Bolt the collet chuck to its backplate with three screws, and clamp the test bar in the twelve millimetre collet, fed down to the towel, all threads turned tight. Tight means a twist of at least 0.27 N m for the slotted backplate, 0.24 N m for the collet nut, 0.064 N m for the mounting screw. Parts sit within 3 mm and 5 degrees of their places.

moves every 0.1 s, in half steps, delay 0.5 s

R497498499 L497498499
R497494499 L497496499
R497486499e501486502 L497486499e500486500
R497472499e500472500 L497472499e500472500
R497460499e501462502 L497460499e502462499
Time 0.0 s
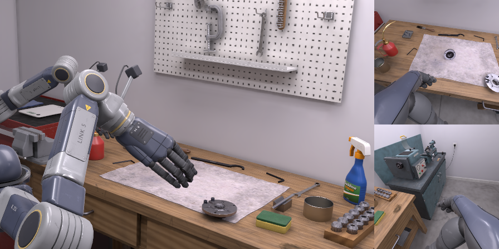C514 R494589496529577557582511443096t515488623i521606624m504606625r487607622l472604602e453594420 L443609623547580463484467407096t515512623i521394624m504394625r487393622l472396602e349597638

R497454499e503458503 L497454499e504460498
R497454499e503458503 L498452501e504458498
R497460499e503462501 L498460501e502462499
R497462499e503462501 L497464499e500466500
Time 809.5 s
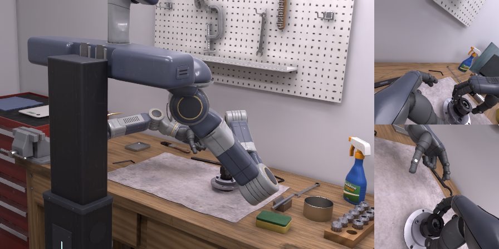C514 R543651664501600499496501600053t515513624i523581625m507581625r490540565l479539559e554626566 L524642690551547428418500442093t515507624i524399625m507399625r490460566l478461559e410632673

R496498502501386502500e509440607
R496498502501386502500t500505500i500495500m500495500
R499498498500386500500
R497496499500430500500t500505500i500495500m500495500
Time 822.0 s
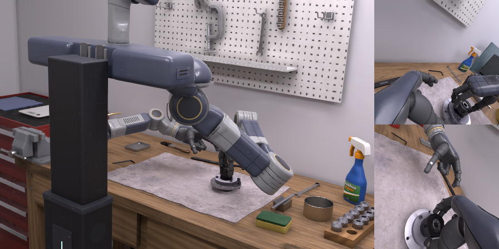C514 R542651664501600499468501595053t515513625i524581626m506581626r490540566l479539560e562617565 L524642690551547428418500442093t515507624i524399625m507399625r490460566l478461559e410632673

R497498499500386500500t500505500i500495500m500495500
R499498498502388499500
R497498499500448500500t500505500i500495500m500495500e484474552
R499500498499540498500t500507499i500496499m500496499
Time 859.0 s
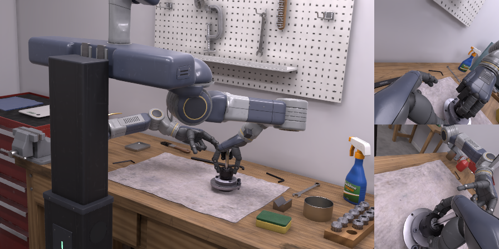C514 R543652664501600499410501544040t512519624i524575625m507574625r490540562l479539556e576580585 L525642690551547428418500442093t515507624i524399625m507399625r490460566l478461559e410632673

hold
R497500499501498497500t501499500
R497498497501468497500e500554496
R497498497502432499500r500500501l500500501
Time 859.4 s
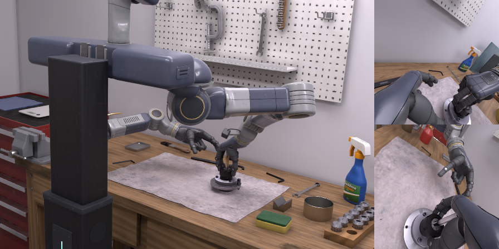C514 R543652664501600499445501584046t511515624i524577625m506577625r490540563l479539557e578568576 L524641690551547428418500442093t515507624i524399625m507399625r490460566l478461559e410631673

R498500496501410502500t501500500
R497498499500398500500m500501500r500500502l500500501
R498498501500394500500t502500500l500500501
R496498500500392500500
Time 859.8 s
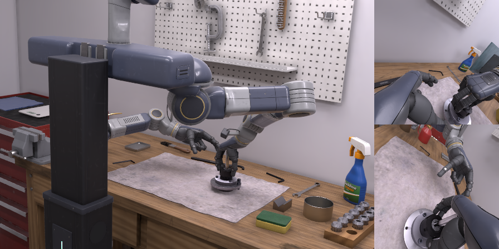C514 R542652664501600499443501582052t513513624i524580625m507580625r490540563l479539557e578567576 L524642690551547428418500442093t515507624i524399625m507399625r490460566l478461559e410631673

R496498500500392500500t501506500i500495500m500495500
R497498499499394498500
R497498499499442498500i500495500m500495500
R497498499499528498500t500499500i500495500m500496500
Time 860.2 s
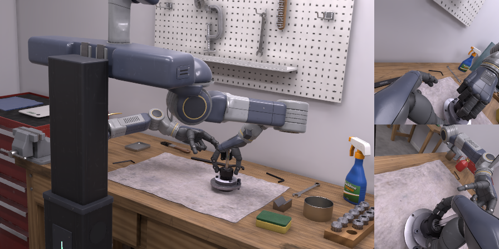C514 R542652663501600501403500526052t514513624i524581625m506580625r490540565l479539559e576581583 L525642690551547428418500442093t515507624i524399625m507399625r490460566l478461559e410631673

R500500496499588498500t501515498i499494499m500494499r500500499l500500499
R502500495500606500500t503531492i498487497m499488496r500500497l501500497
R501500497500608500500t505542487i498482496m499483494
R497500499500608500500t506540487i498481496r500500497l501501497
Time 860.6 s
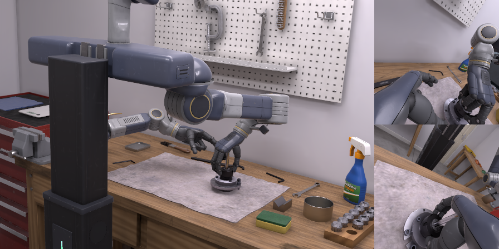C514 R542652664499600501413500451046t515515624i524577625m506576625r490540566l479539559e567581605 L524642690551547428418500442093t515507624i524399625m507399625r490460566l478461559e410631673

R497500497500606500500t503520496i499491498m500491497r500500499l500501500
R497500497500598500500t500499500i499500500m501500500r500500502l500500502
R495500498503584501500t501498500i500502500m500501500r500500502l500500502e505420481 Le503500503
R495500498503550501500t501497500i500503500m500502500l500499501
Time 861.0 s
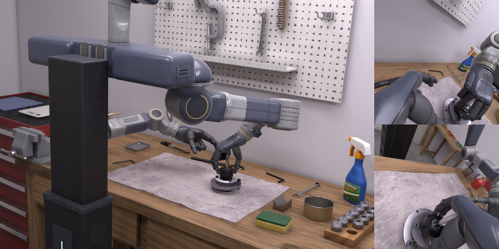C514 R542652663500600501401500511041t513518624i524575625m506574625r490540564l479539557e573582593 L524642690551547428418500442093t515507624i524399625m507399625r490460566l478461559e410631673

Rt502497500i500504500m500504500
hold
hold
hold
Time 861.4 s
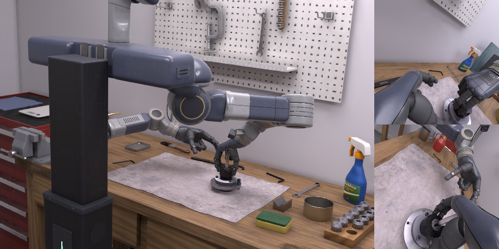C514 R542652664501600500435501576044t511516624i524576625m506575625r490540563l479540557e578575576 L524642690551547428418500442093t515507624i524399625m507399625r490460566l478461559e410631673

R499498498500494500500t501501500m500502500r500500501l500500501
R501498497500464500500i500501500
R504496498500432500500t501500500r500500502l500500501
R502498499498412501500t501500500
R499498498500400500500l500500501
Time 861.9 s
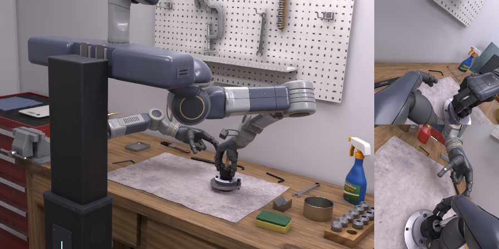C514 R542652663500600500447500585052t513512624i524580625m506579625r490540564l479539558e578567576 L524642690551547428418500442093t515507624i524399625m507399625r490460566l478461559e410631673

R496498500500394500500
R496498500499392498500
R496498500499392498500t501505500i500495500m500495500
R497498499499392498500
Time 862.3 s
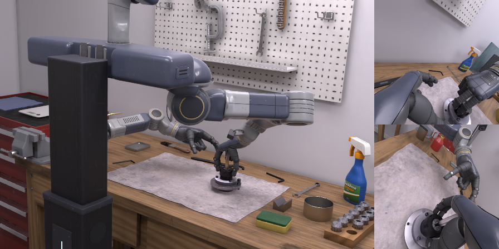C514 R542652663500600500426500567052t514513624i524580625m506581625r490540565l478539559e578575576 L524641690551547428418500442093t515507624i524399625m507399625r490460566l478461559e410631673

R499498498499440498500t500505500i500495500m500495500
R499500498499528498500t500499500i500501500m500499500
R501500497499588498500t500515498i499494499m500494499r500500499l501500499
R502500495500606500500t503530493i499486497m500487496r500500497l501500497
